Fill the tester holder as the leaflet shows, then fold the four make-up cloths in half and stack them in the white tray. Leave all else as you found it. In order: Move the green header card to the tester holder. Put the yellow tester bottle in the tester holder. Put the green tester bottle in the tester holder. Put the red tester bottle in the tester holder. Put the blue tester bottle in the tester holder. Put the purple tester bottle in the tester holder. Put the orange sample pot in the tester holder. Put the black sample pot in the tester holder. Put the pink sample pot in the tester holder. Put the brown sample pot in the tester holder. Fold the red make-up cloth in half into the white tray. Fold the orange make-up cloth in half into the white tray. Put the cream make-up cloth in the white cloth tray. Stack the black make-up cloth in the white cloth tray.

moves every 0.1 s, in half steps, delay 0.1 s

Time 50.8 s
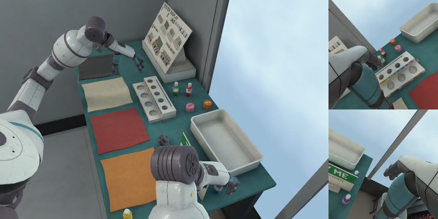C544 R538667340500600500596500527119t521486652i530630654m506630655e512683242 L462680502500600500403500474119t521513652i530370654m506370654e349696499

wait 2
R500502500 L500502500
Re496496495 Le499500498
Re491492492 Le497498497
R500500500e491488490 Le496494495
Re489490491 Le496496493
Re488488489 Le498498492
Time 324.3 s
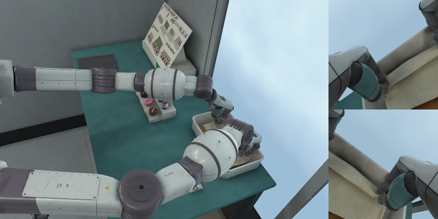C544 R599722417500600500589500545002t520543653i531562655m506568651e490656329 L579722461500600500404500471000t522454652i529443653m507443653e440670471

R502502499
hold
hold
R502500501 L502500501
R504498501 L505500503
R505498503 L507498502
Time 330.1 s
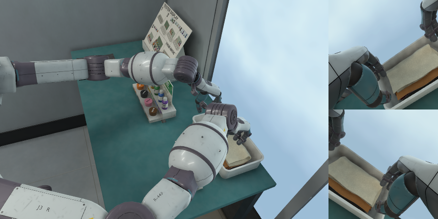C544 R572693407501600500590499545043t521526653i530590655m506589655e487642296 L553693452501600500404501470042t521473653i530411654m506410655e427670494

R410502470e478496432 L412500470e460520541
R410502470e476502434 L412502470
R410500472e475500438 L414502469
R410504470e477496444 L412504472
R410502470 L412502472
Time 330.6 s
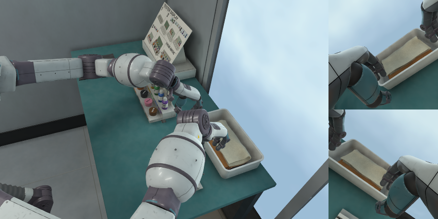C544 R549693399502600501590498545043t521526653i530590655m506590655e481641279 L530694444501600500404501470043t521473653i530410654m506410655e417675504

R410502470 L412502472
R410500472 L414500469
R410502472e474496454 L412502472e471512521
R409504473e474494455 L411502474e469508524
R408502477e478496461 L409502483
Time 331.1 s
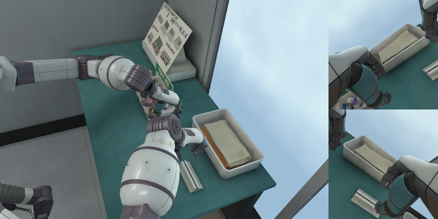C544 R526693391501600501589498545044t521526653i530590655m506590655e474641266 L508694437501600500404501470043t521473653i530410654m506410655e408680510

R408506484e481504470 L409506489
R407506494e488502481 L410506500
R407504505e495498489 L411504508
R406512513e504506507 L410514519
R411508524e513506521 L415508529
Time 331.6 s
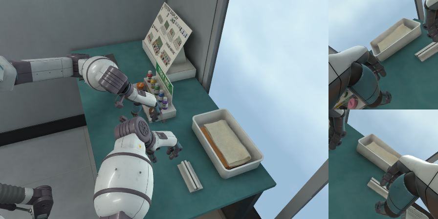C544 R500695391501600500590499545044t521526653i530590655m506590655e472642262 L482696438501600500404501471043t521473653i530410654m506410655e396683518

R415512538e524508539 L419512543501502502500
R421512549e533508555 L424514552
R426512560501502502500e539508568 L433512562
R432512566 L439512568499502502500
R440514572 L444514573
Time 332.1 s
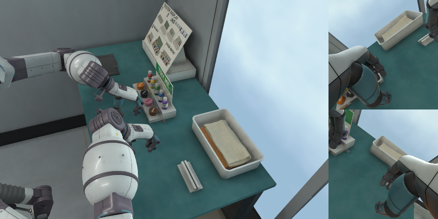C544 R482698403500600501590499544044t521526653i530590655m506590655e479644276 L465699451501600500404501472043t521473653i530410654m506410655e373682530

R447514576498500501500e541516603 L450514577
R453516581498502501500e539512609 L454516578500502500500
R456516582e533512611 L457514581500502500500
R456516584e528514609 L457514581
R458514583e520514611 L457514581
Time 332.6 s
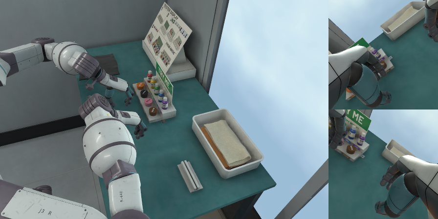C544 R470702423500600500590500543044t521526653i530590655m506590655e488648303 L454702471500600500404500473043t521473653i530410654m506410655e344673540

R458514583500502500500e516516610 L457514581500502500500
R458514583e510516610 L457514581
R458514583e505516607 L457514581
R458514583e500514604 L459514581
R457514581e493516604 L459514581500502500500
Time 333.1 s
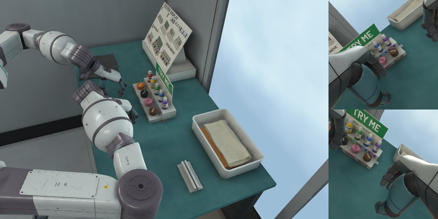C544 R459705444500600500591500542044t521526653i530590655m506590655e490652331 L443706492500600500403500474043t521473653i530410654m506410655e317657544

R457514581502502499500e489514603 L458514583
R457514581e484514601 L457514581
R458514583e480514600 L457514581
R458512583500500500500e477512597 L457512581498502501500
R458516583500502500500e474512595 L457514581
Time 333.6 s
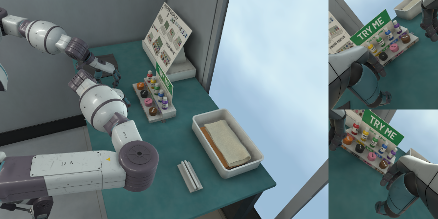C544 R448709466500600500591500541044t521526653i530590655m506590655e486656357 L432710513499600500403500475043t521473653i530410654m506410655e298636541

R458514583e469512593 L460514583
R457514581e467510587 L459516581499500498500
R462512576e465510579 L462512576
R466512567e468510568 L465512565500502500500
R474510552502502499500e474508552 L474508552
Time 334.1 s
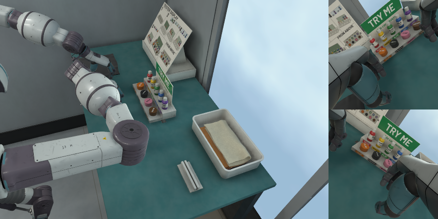C544 R438712486500600499592501540044t521526653i530590655m506590655e478658379 L422713532500600500403500476043t521473653i530410654m506410655e288622536

R482508537e480504537 L480506537
R491504519 L489502520
R496500507
hold
hold
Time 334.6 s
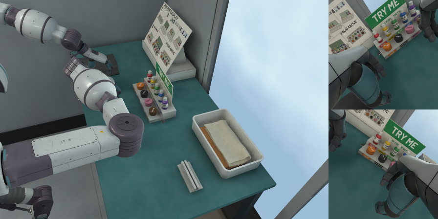C544 R435713491500600500592500539044t521526653i530590655m506590655e475659384 L419714537500600500403500477043t521473653i530410654m506410655e286619535

hold
B500504500
B500510500
B500517500
B499523500
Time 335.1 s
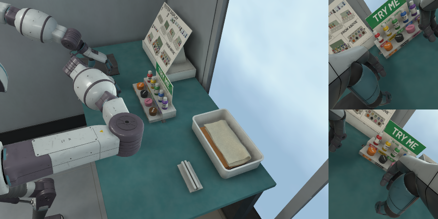C544 R434713493500600501592500539044t521526653i530590655m506590655e474659387 L418714540500600500403500477043t521473653i530410654m506410655e285619538

B499529500
B499533500
B500535500
B500536500
B500535500
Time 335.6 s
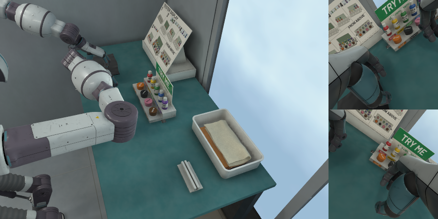C544 R428713509500600500592500539044t521526653i530590655m506590655e467659403 L412714556500600500403500477043t521473653i530410654m506410655e279619554

B499533500
B499529500
B499524500
B500518500
B500512500
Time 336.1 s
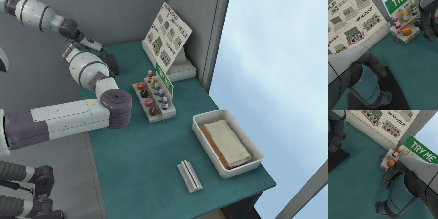C544 R422713523500600500592500539044t521526653i530590655m506590655e462659416 L406714569500600500403500477043t521473653i530410654m506410655e273619567

hold
hold
B500500500
B500502500
B500504500
